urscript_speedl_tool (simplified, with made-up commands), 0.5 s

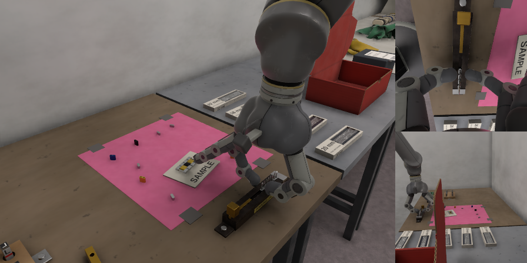R 113 355 428, -4 100 4, -72 -6 69, 13, tips 0 -19 157, 30 124 157, 0 17 160, -30 121 160. Base. Camera 379, 0 49 87, 100 0 0

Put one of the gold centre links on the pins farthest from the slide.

speedl(in_tool([-0.003, 0.008, -0.049, 0.00, 0.00, 0.03]), a=5)
rq_move(233)
set_thumb([0.000, 0.000, 0.000])
set_index([0.000, 0.001, -0.002])
set_middle([0.000, 0.000, 0.000])
set_ring([0.000, 0.000, 0.000])
set_base([0.000, 0.000, 0.000])
